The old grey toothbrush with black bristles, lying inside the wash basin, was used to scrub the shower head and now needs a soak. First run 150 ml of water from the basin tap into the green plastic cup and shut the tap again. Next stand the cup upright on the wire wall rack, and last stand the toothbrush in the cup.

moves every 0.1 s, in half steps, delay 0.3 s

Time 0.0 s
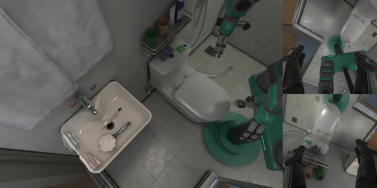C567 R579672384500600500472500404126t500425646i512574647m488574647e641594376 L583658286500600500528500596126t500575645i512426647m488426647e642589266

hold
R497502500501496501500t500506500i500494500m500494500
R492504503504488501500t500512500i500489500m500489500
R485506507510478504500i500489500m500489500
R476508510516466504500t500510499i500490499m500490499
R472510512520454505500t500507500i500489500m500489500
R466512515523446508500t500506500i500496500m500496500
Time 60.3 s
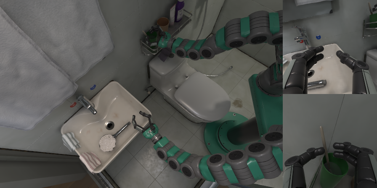C567 R496701428418509556552471580027t500476630i512520630m488520630e588645372 L475734311438500578576524560031t500525645i512476647m488476647e563691243

R556456460476504488500t500492508i500510509
R552460464476502488500
R539466471481502490500t500498501
R525478480487502493500t500498501
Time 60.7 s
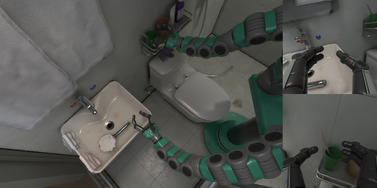C567 R507694419420523555551478583064t500460641i512540641m488540642e602632364 L475734311438500578576524560031t500525645i512476647m488476647e563691243

R513488490491500494500t500500499
Rt500500499
hold
hold
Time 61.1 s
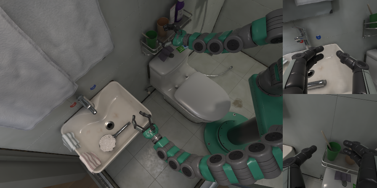C567 R513689415422532553551484584067t500457642i512541642m488541643e611625359 L475734311438500578576524560031t500525645i512476647m488476647e563691243

hold
hold
hold
R501500499
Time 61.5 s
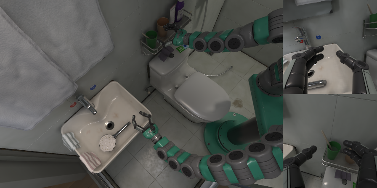C567 R513689415422533553551484585067t500458641i512541642m488541643e611624359 L475734311438500578576524560031t500525645i512476647m488476647e563691243

hold
R500500500
hold
hold
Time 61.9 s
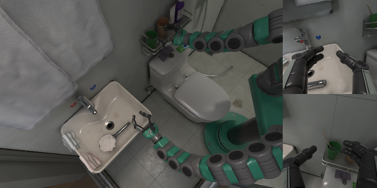C567 R513689415422533553551484585067t500458641i512541642m488541643e611624359 L475734311438500578576524560031t500525645i512476647m488476647e563691243

hold
hold
hold
hold
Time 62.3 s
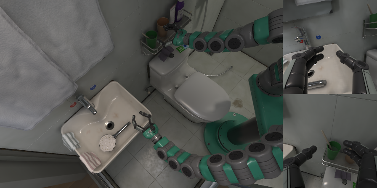C567 R513689415422533553551484585067t500458641i512541642m488541643e611624359 L475734311438500578576524560031t500525645i512476647m488476647e563691243

hold
hold
hold
hold
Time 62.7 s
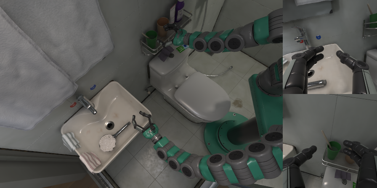C567 R513689415422533553551484585067t500458641i512541642m488541643e611624359 L475734311438500578576524560031t500525645i512476647m488476647e563691243

done
